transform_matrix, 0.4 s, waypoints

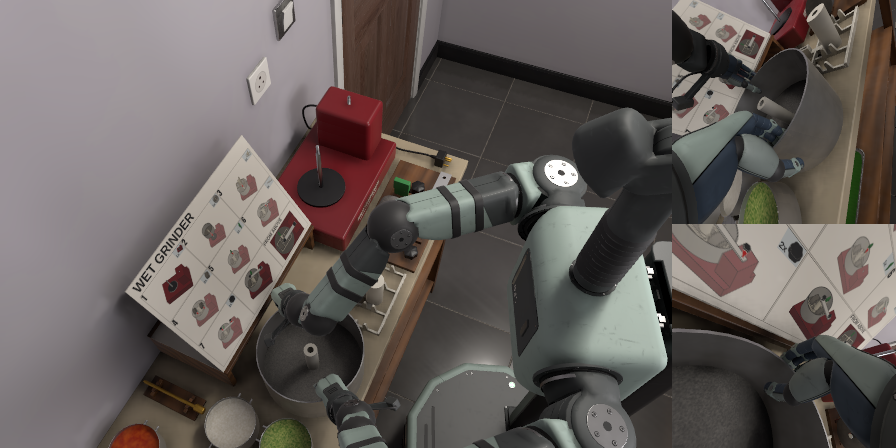R 582 -100 892, 0 0 -100, 58 -82 0, 22, tips 13 22 105, 18 57 105, 3 57 105, -10 57 102. L 446 89 890, 0 0 -100, -58 81 0, 22, tips 13 -22 105, 18 -57 105, 3 -57 105, -10 -57 102. Base. Camera 373 432 2085, 8 -55 -83, -100 -9 -4
right matrix: 0.816 0.578 -0.002 0.582 0.578 -0.816 0.000 -0.100 -0.002 -0.001 -1.000 0.892; gripper: 0.022; thumb: 0.013 0.022 0.105; index: 0.018 0.057 0.105; middle: 0.003 0.057 0.105; ring: -0.010 0.057 0.102
left matrix: -0.813 -0.582 0.004 0.446 -0.582 0.813 0.003 0.089 -0.005 0.001 -1.000 0.890; gripper: 0.022; thumb: 0.013 -0.022 0.105; index: 0.018 -0.057 0.105; middle: 0.003 -0.057 0.105; ring: -0.010 -0.057 0.102
base: 0.000 0.000 0.000

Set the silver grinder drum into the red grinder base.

right matrix: 0.816 0.578 -0.003 0.582 0.578 -0.816 0.000 -0.100 -0.002 -0.001 -1.000 0.891; gripper: 0.020; thumb: 0.013 0.024 0.105; index: 0.018 0.056 0.105; middle: 0.003 0.056 0.105; ring: -0.010 0.055 0.102
left matrix: -0.813 -0.582 0.003 0.445 -0.582 0.813 0.003 0.088 -0.004 0.001 -1.000 0.890; gripper: 0.020; thumb: 0.013 -0.024 0.105; index: 0.018 -0.055 0.105; middle: 0.003 -0.056 0.105; ring: -0.010 -0.055 0.102
